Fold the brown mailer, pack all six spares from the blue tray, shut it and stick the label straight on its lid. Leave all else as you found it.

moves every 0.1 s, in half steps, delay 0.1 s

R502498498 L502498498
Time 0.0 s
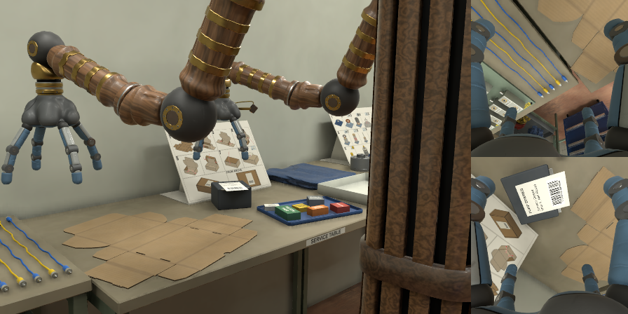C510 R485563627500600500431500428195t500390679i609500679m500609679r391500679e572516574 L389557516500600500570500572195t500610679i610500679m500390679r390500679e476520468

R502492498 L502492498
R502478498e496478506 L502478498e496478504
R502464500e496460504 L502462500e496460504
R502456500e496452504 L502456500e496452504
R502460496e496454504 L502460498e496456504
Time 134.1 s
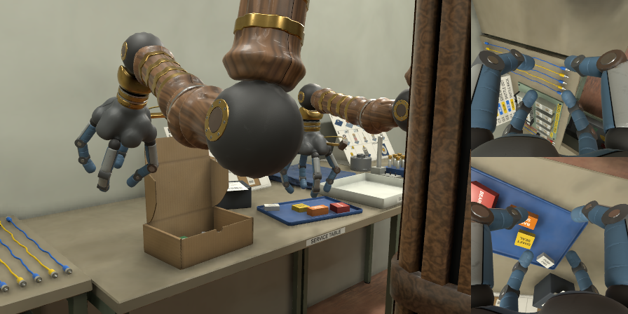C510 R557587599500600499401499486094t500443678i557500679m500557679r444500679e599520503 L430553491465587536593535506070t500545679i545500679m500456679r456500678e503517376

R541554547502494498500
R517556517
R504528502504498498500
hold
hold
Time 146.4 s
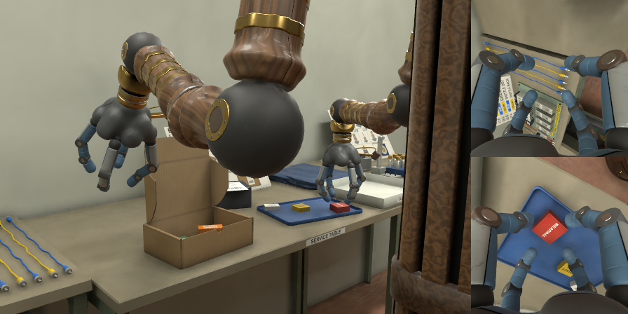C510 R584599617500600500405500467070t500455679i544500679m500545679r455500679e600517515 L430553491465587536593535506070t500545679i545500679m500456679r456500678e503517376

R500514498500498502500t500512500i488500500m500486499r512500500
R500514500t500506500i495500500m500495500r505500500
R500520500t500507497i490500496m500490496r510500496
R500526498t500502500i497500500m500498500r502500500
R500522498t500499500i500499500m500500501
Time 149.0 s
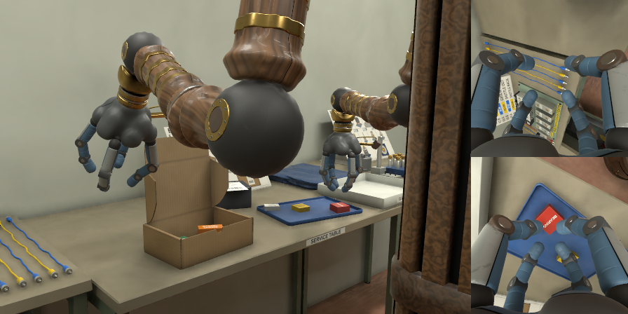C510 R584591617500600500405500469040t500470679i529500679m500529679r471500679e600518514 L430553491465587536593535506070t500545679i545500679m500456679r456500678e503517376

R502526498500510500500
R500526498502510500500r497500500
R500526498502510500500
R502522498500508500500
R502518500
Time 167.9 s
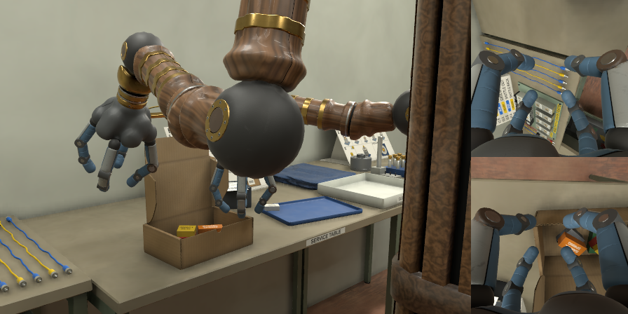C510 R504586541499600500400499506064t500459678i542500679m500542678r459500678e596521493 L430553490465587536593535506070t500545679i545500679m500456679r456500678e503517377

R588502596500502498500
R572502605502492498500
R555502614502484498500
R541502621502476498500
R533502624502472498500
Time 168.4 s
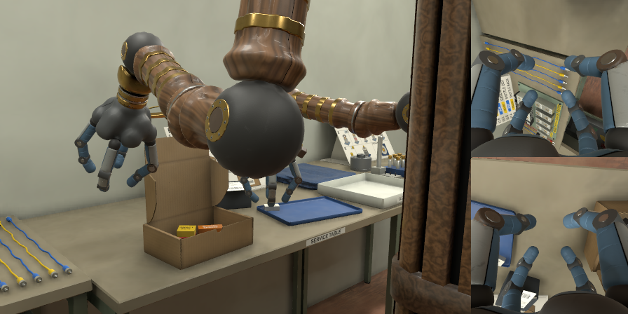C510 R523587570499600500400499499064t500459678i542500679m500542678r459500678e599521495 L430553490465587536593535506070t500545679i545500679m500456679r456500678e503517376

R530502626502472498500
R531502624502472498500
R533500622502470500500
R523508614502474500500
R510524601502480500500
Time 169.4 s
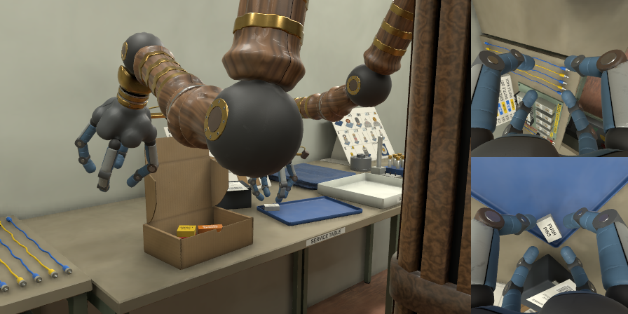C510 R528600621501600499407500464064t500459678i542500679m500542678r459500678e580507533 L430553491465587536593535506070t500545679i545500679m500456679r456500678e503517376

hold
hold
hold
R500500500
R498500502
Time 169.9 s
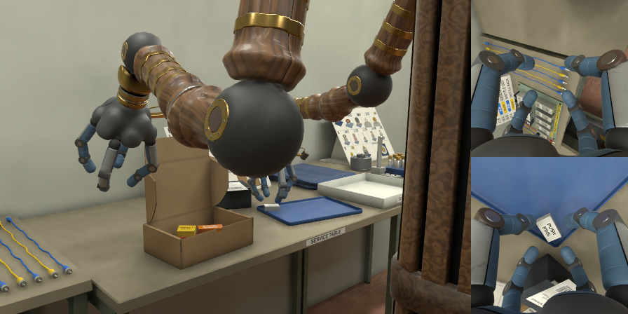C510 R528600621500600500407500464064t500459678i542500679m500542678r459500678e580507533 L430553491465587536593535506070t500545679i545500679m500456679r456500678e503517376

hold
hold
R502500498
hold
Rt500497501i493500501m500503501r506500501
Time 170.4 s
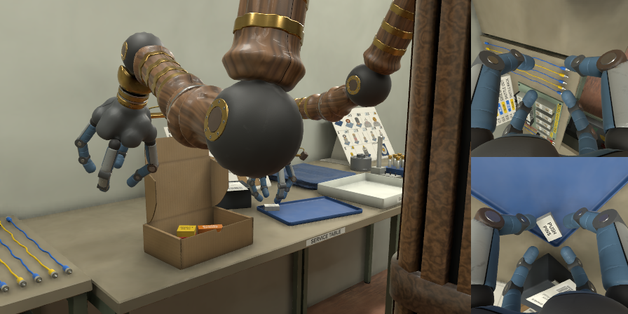C510 R527600621500600500407500464064t500459678i542500679m500542678r459500678e580507533 L430553491465587536593535506070t500545679i545500679m500456679r456500678e503517376

hold
Rt500497500i492500500r507500500
Ri495500499r506500499
hold
Rr502500500
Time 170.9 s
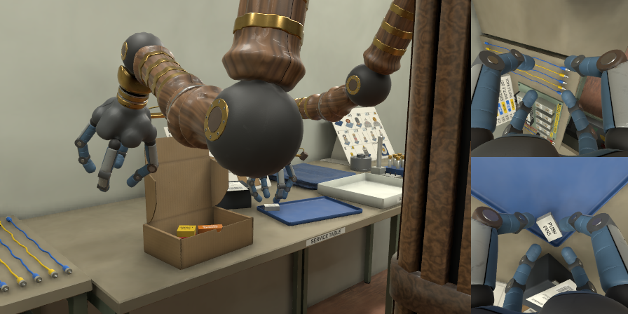C510 R527600621500600500407500464070t500455679i534500679m500544679r467500679e580507533 L430553491465587536593535506070t500545679i545500679m500456679r456500678e503517376

Ri499500500
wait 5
R504496496
hold
hold
hold
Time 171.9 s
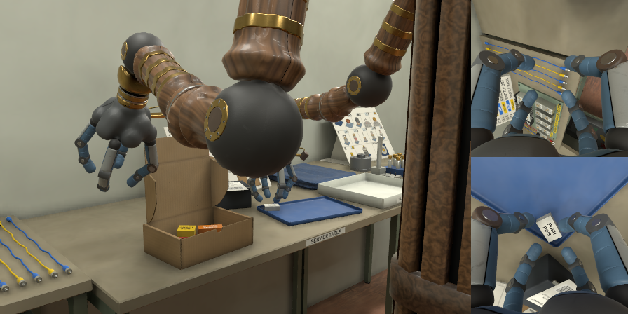C510 R528600621500600500407500464070t500455679i532500679m500544679r468500679e580507533 L430553491465587536593535506070t500545679i545500679m500456679r456500678e503517376

R500514504500496500500
R500528508500492500500
R502524504
R504514500502500500500
R510504499502508500500
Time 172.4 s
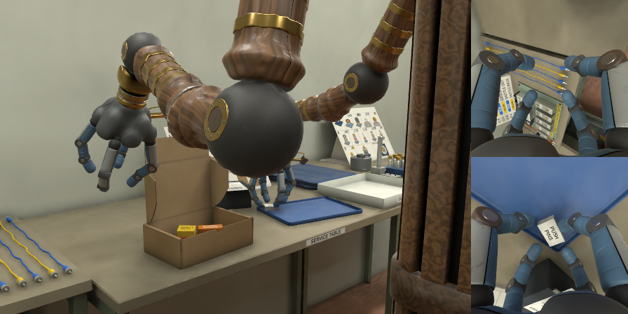C510 R527604622500600500408500461070t500455679i532500679m500544679r468500679e579505536 L430553491465587536593535506070t500545679i545500679m500456679r456500678e503517376

R516500497500516500500
R520498497500522500500
R522498495500526500500
R521498487500526500500
R519500479500524500500
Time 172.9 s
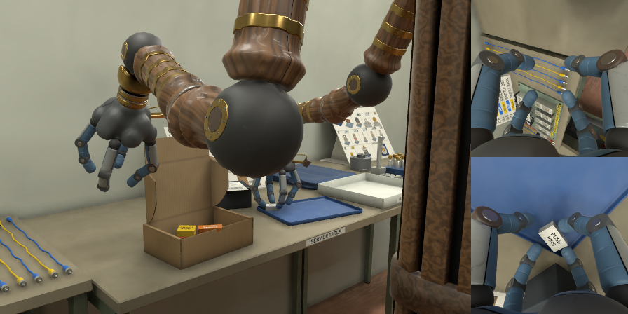C510 R531605622500600500403500476070t500455679i532500679m500544679r468500679e581507534 L430553491465587536593535506070t500545679i545500679m500456679r456500678e503517376

R517500477502520500500
R519500477500512500500
R517498479500508500500
R515500483
R500500496500498500500
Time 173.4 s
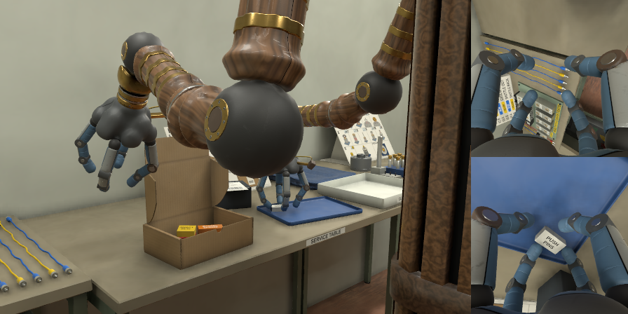C510 R536605616500600501400500492070t500455679i532500679m500544679r468500679e585511526 L430553491465587536593535506070t500545679i545500679m500456679r456500678e503517376

R487498511500494500500
R487498511500494500500
hold
hold
R502496498
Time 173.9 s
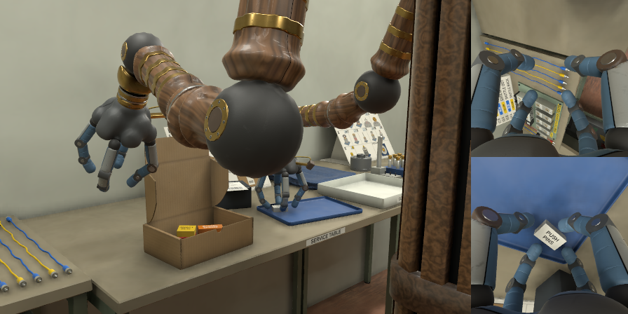C510 R535606617500600500401500489070t500455679i532500679m500544679r468500679e584510528 L430553491465587536593535506070t500545679i545500679m500456679r456500678e503517376

R502498498t500502500i497500500m500496500r503500500
R500508500500498500500t500508500i491500500m500491500r509500500
R498518500t500512500i488500500m500487500r512500500
R500514500500498500500t500512500i487500499m500487499r513500499
Rt500512500i494500499m500486499r506500499
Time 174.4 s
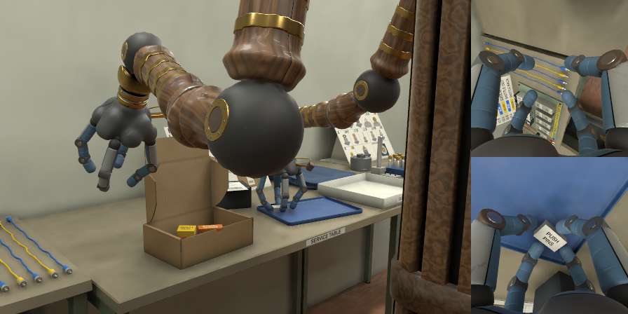C510 R535608617500600500401500488055t500462679i525500679m500537680r475500680e583510529 L430553491465587536593535506070t500545679i545500679m500456679r456500678e503517376

Rt500509500i500500499m499500499r500500499
Rt500508496i484500492m500485493r516500492
Rt500516489i471500482m500471484r530500482
Rt500522485i463500475m500460476r538500474
Rm500462478r537500475
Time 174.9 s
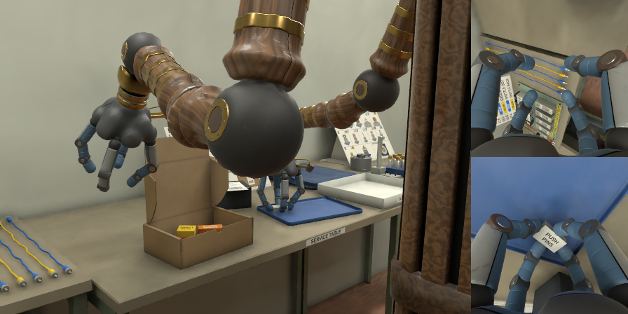C510 R535608618500600501401500487044t500469679i522500679m500533679r478500679e583510529 L430553491465587536593535506070t500545679i545500679m500456679r456500678e503517376

Rm500463479r536501476
Rt500522488i465501476m499464479
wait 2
R502496498
R504466494
R505434490
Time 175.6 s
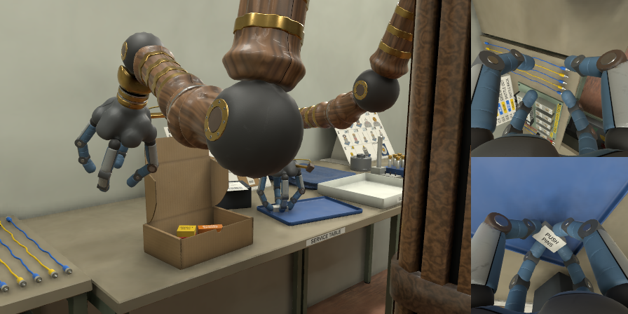C510 R535608617500600500401500487043t500470678i521500678m500532679r479500679e583510529 L430553491465587536593535506070t500545679i545500679m500456679r456500678e503517376

R507420482
R511424479
R509454485
hold
R500498498
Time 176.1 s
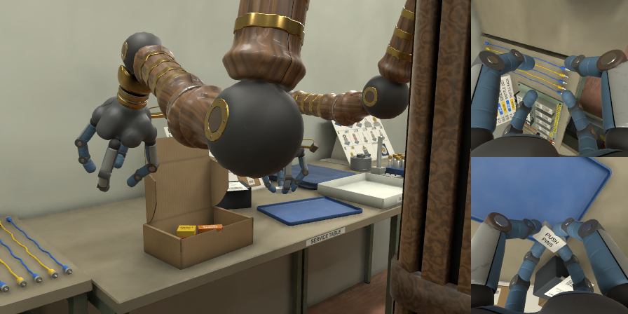C510 R536591614500600501401500488043t500470678i521500678m500532679r479500679e587513522 L430553490465587536593535506070t500545679i545500679m500456679r456500678e503517376

R500498500498500500500i465502477m500463478r536502476
R498496492
R487494447500506500500
R472490400500512500500
R465488378500514500500
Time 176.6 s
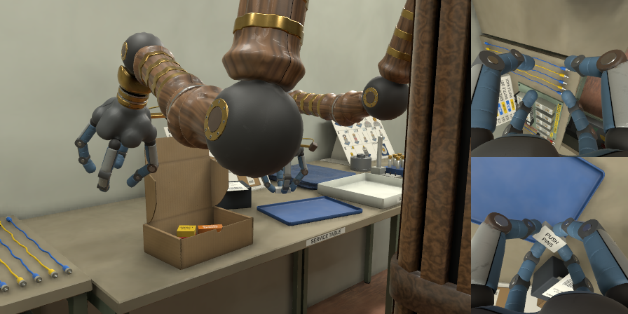C510 R535590609500600500401500489043t500470678i521500678m500532679r479500679e588515519 L430553491465587536593535506070t500545679i545500679m500456679r456500678e503517376

R463488376500514500500
R463492376498514500500
R463492378498514500500
R463492378498512500500
R461490379498512502500
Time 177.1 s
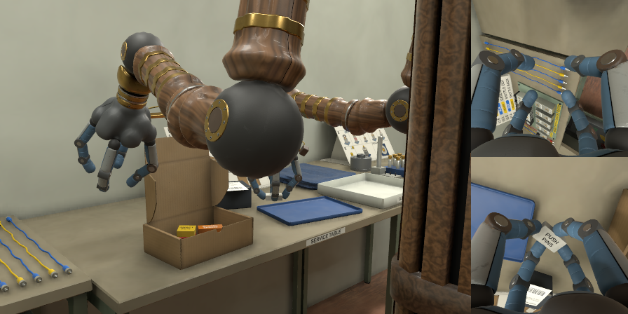C510 R525588576501600501400501503043t500470678i521500678m500532679r479500679e596520500 L430553490465587536593535506070t500545679i545500679m500456679r456500678e503517376

R447492387
R432496396498500500500
R420498403498496500500
R411498410498492500500
R409500420498492502500
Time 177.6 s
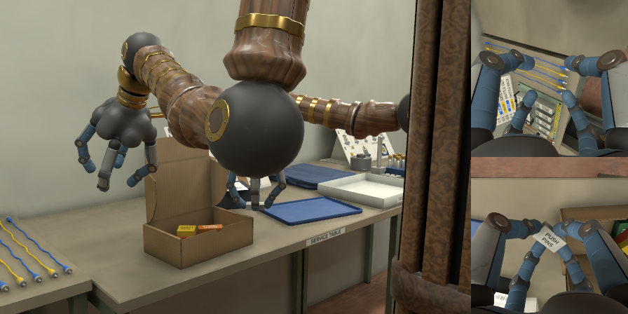C510 R508586546501600501400501507043t500470678i521500678m501532679r479500679e597521493 L430553490465587536593535506070t500545679i545500679m500456679r456500678e503517377

R408500436498492502500
R417502483
R428508530
R449528541
R472546530
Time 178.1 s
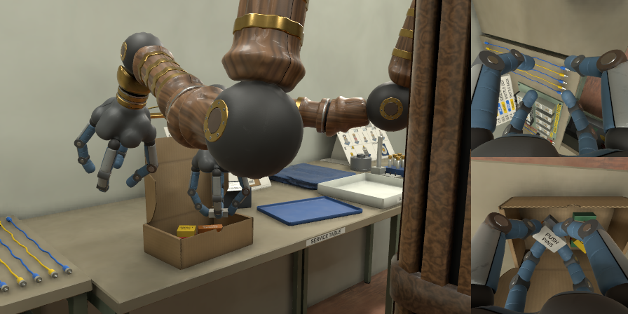C510 R484588537501600500400501502043t500470678i521500678m501532679r479500679e582517500 L430553490465587536593535506070t500545679i545500679m500456679r456500678e503517376

R491546515
R502532506i465503477
R506518500
hold
hold
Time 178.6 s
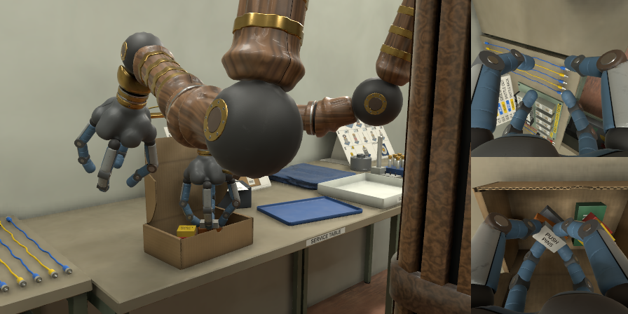C510 R480596541500600500400500502043t500470678i521500678m501532678r479500679e577515504 L430553490465587536593535506070t500545679i545500679m500456679r456500678e503517376

hold
Le508504508
Le519506515
R506508500 Le525508520
Le527508522
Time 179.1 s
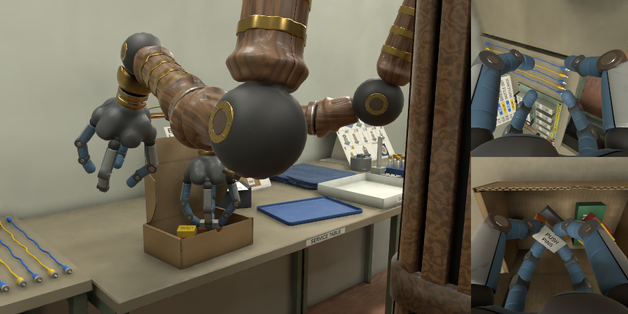C510 R480596541500600500400500502043t500470678i521500678m501532678r479500679e577516503 L430553490465587536593535506070t500545679i545500679m500456679r456500678e505518378

Le525508524
Le523508521
Le521506521
Le521506521
Ri465504477r535503476 Le519504519
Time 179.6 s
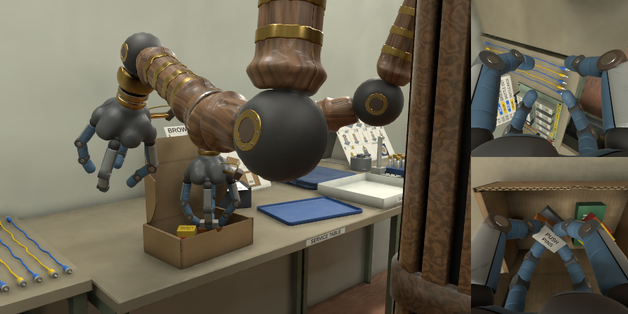C510 R480596541500600500400500502043t500470678i521500678m501532678r479500679e577516504 L430553490465586536593535506070t500545679i545500679m500456679r456500678e512519382

Le517504519
Le517504519
Le517504519
Le515504517
Le513502517
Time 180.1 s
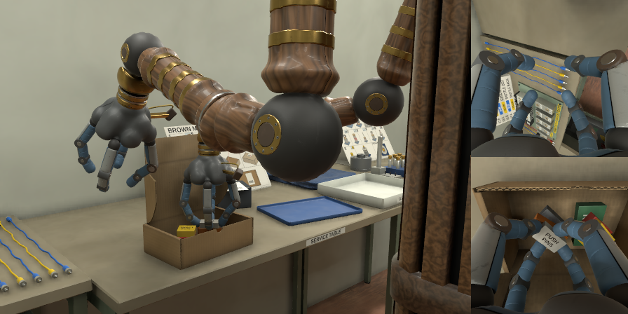C510 R480596541500600500400500502043t500470678i521500678m501532678r479500679e577516504 L430553490465586536593535506070t500545679i545500679m500456679r456500678e517520386

Le513502517
Le513502517
hold
Le511502515
hold
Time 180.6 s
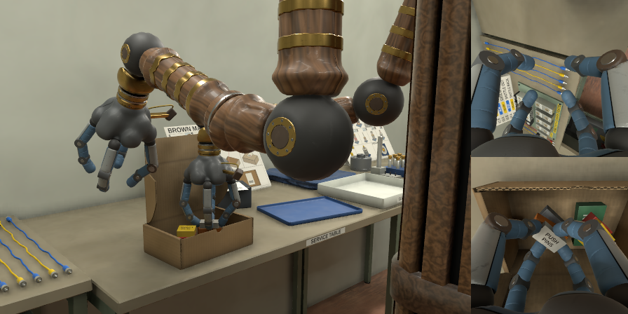C510 R480596541500600500400500502043t500470678i521500678m501532678r479500679e577516504 L430553490465587536593535506070t500545679i545500679m500456679r456500678e521521389

Le513502517
hold
Le511502515
hold
Le511500515
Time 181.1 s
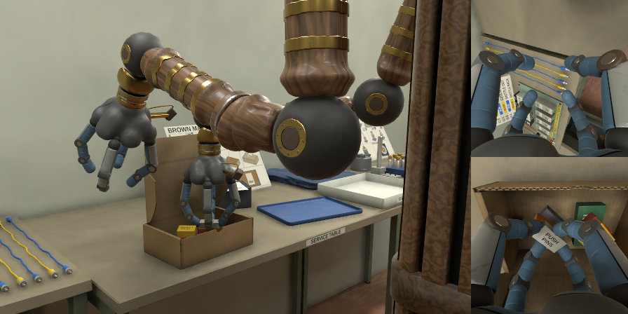C510 R480596541500600500400500502043t500470678i521500678m501532678r479500679e577516504 L430553491465587536593535506070t500545679i545500679m500456679r456500678e524521393

hold
Le511502517
hold
Le509500515
hold
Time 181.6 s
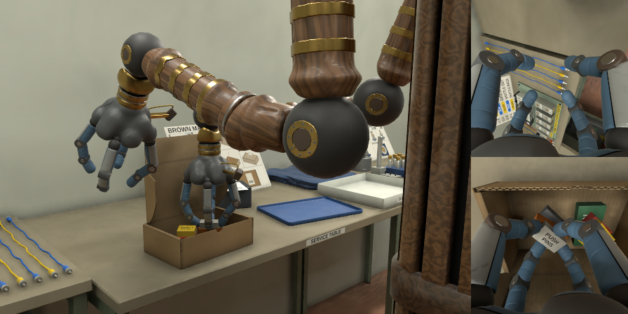C510 R480596541500600500400500502043t500470678i521500678m501532678r479500679e577516504 L430553490465587536593535506070t500545679i545500679m500456679r456500678e527521396

Le509500515
hold
Rt500514493i476503487m500475488r524502486 Lt500502500i502500501m500497500r498500501e507500514
R506504500t500503499i494501498m500494498r506501498
R506502500t500499500i501500500m500501500r499500500 Lt500501500i502500500m500498500r498500500
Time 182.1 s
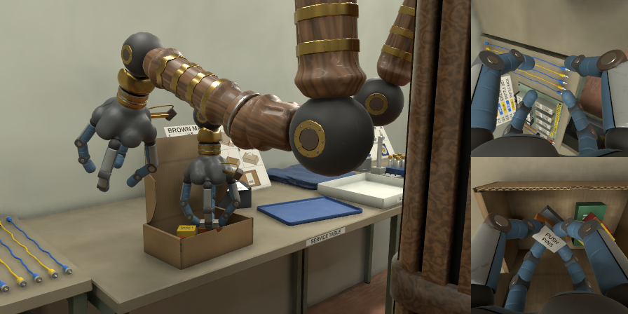C510 R480596541500600500400500502043t500469678i521500679m501532679r479500679e577516504 L430553491465587536593535506071t500546679i545500679m500455679r455500679e530521399

Rt500499500m500501500r499500500
Rt500498499i501500499m500501499r499500499
R504502500t500498499i502500499m500502499r498500499
R506492496t500493500i509500499m500507500r491500499 L504500500500502498500
R515460487t500487501i522500500m499514501r478500500 L502508504502510496500
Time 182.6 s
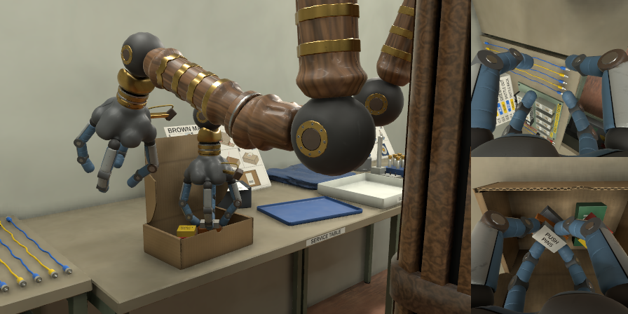C510 R480596541500600500400500502050t500466677i525500678m501535678r475500679e577516504 L430553491465587536593535506074t500547679i547500679m500453679r453500679e530521399

R530438472i519500500 L500516506504516492500
R551454453t500494501i512500501m500505501r487500501 L502520506505518490500
R571482454t500500501m500499500r496500500 L502518508505520490500
R583494493500504500500t500502500 L502518508505520490500
R584498537500506500500 L502520508505520490500
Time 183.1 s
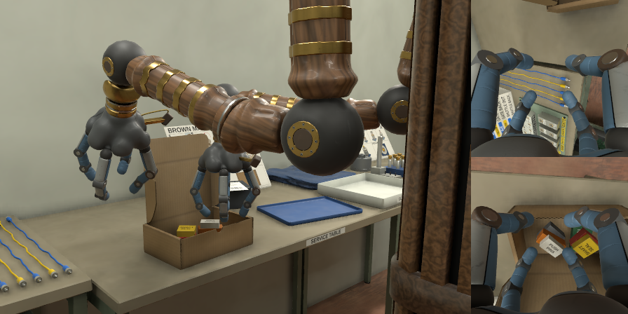C510 R492586532500600500400500502072t500454679i544500679m500546679r456500679e588519496 L430558493478587543596528492074t500547679i547500679m500453679r453500679e527522401

R580502563500506498500 L501520510505520490500
R578502571500506498500 L499520510505518490500
R576498571500506498500 L500520508505518490500
R570498568498508500500 L502520508503520490500
R550496563492516504500 L502520508503520490500
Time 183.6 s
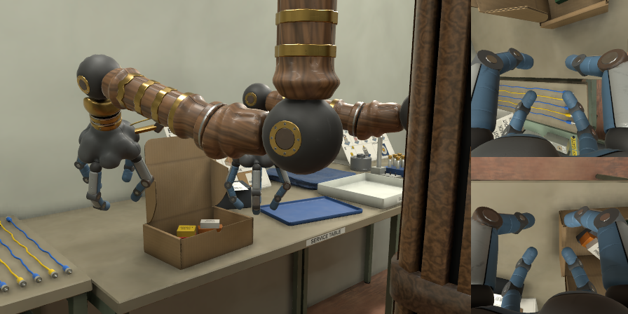C510 R513586550499600500400499508070t500456679i545500679m500545679r456500679e600521491 L431564496495587549595520475074t500547679i547500679m500453679r453500679e521522404

R529496554484522507500 L500520508505518488500
R505496542479522509500 L500520508505518488500
R490494531477522511500 L499520510505520490500
R486494525477524511500 L500520508505520490500
R484492525477524511500 L500520506505518490500
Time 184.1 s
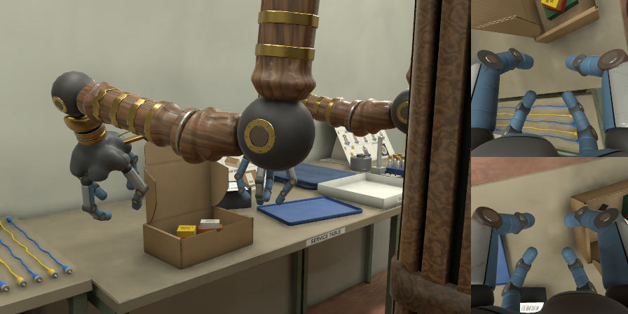C510 R516585562490598483404495528070t500456679i545500679m500545679r455500679e597521498 L431570499513584552590512458074t500547679i547500679m500453679r453500679e512522409

R484492525477524513500 L500520508505518490500
R487494523475524513500 L502520508503520490500
R486494525475522513500 L501518510503520490500
R484494525477522513500 L501520510505518490500
R486496525477524513500 L499520510505518490500
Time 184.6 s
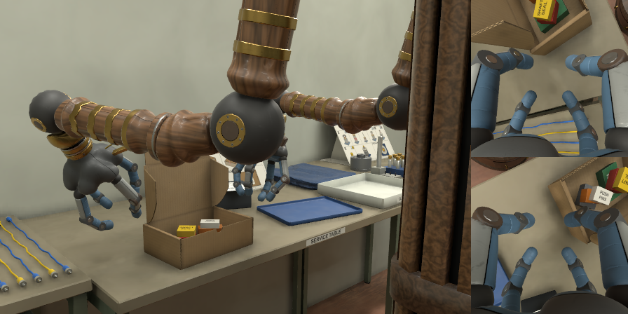C510 R511584568474590465414494550070t500456679i545500679m500545679r455500679e592518507 L431576501531580551582505443074t500547679i547500679m500453679r453500679e502520415

R487494523477524513500 L499520510503518490500
R485494523477524513500 L501520514502518492500
R477494523479522513500 L505518520504518492500
R457496513481518509500 L506512536502514494500
R446496501488514507500 L511506545500508496500
